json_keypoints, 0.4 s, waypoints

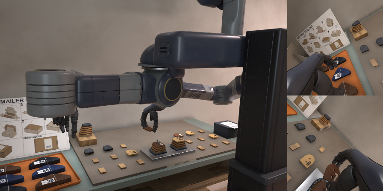R 467 28 142, 2 0 -100, 97 23 2, 46, tips 15 15 124, 24 76 125, 6 75 125, -10 42 56, -22 42 51. L 414 411 196, 2 1 -100, -97 -25 -2, 58, tips 15 -11 124, 24 -83 125, 6 -83 125, -10 -40 66, -21 -40 59. Base. Camera -469 551 497, 87 -45 -18, -46 -89 1
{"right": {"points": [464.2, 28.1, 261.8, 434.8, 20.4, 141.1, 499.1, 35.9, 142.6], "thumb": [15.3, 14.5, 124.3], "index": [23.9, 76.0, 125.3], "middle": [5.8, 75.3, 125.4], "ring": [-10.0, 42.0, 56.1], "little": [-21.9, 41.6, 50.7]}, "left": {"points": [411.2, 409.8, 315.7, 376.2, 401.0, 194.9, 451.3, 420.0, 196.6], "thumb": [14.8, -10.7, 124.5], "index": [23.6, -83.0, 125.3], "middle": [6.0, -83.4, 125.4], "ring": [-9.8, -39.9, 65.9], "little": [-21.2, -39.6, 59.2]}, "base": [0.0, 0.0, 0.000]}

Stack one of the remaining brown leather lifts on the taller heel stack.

{"right": {"points": [464.7, 30.0, 261.6, 442.3, 24.1, 141.1, 492.3, 36.0, 142.2], "thumb": [16.9, 37.5, 119.5], "index": [22.9, 64.6, 123.5], "middle": [5.9, 64.0, 122.5], "ring": [-10.5, 41.5, 56.8], "little": [-21.5, 41.6, 50.5]}, "left": {"points": [411.6, 411.5, 315.1, 376.3, 402.5, 194.3, 451.8, 421.6, 195.9], "thumb": [14.5, -10.4, 124.5], "middle": [6.8, -83.2, 125.5], "ring": [-9.8, -39.8, 65.8], "little": [-21.8, -39.7, 58.7]}, "base": [-3.8, -9.8, -0.039]}
